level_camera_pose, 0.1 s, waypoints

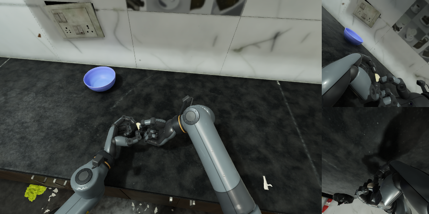R -82 500 284, -99 -5 13, -8 97 -22, 0, tips 17 36 108, 25 55 109, 6 45 64, -14 43 56. L -87 501 288, 87 17 46, 47 -3 -88, 12, tips 18 -27 107, 26 -67 110, 6 -44 70, -13 -41 62. Camera 584, -1 80 60, 100 1 0
R480625321401495513492597478000t500500500i500500500m500500500r500500500 L478625322587517546547497412012t500500500i500500500m500500500r500500500

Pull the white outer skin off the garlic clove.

R479625321401495513492597478000t502508496i500492496m500500501 L478625322587517546547497412015t500503500i500499500
